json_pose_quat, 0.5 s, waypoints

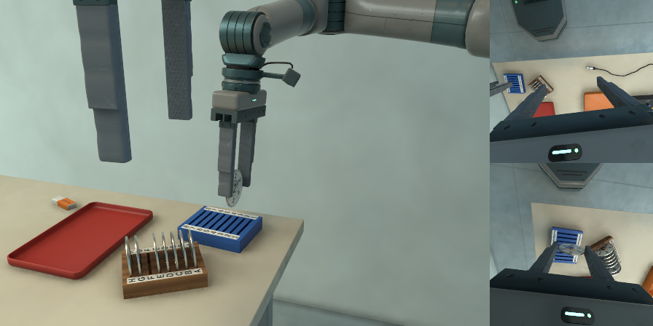R 573 -92 108, 4 12 -99, 15 98 13, 67. L 551 264 312, 0 0 -100, 0 100 0, 128. Camera 361 653 426, 24 -91 -34, -97 -25 0
{"right": {"position": [0.573, -0.092, 0.108], "rotation": [0.017, 0.077, 0.995, 0.064], "gripper": 0.067}, "left": {"position": [0.551, 0.264, 0.312], "rotation": [0.001, 0.000, -1.000, 0.000], "gripper": 0.128}}

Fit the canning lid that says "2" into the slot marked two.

{"right": {"position": [0.569, -0.098, 0.074], "rotation": [0.015, 0.087, 0.994, 0.064], "gripper": 0.065}, "left": {"position": [0.551, 0.265, 0.311]}}
